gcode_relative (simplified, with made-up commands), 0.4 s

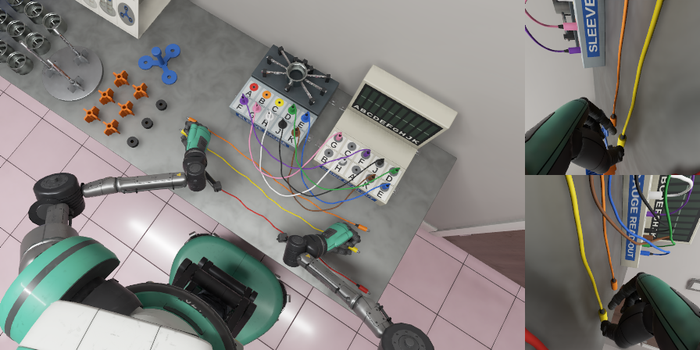R 429 -267 842, 2 -79 -61, 100 3 0, 9, tips 15 30 124, 15 64 126, 6 44 74, -10 40 66, -21 39 60. L 453 337 842, 3 79 -62, -100 4 0, 9, tips 15 -30 124, 15 -64 125, 7 -43 75, -10 -40 66, -21 -39 59. Base. Camera 274 -58 1877, 18 12 -98, 54 -84 0

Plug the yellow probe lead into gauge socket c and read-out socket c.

T1 G91 G1 X-0.1 Y0.2 Z-9.4 A0.0 B0.0 C0.0 S8.9
T2 G91 G1 X0.1 Y0.5 Z-8.9 A0.1 B0.1 C0.1 S8.8
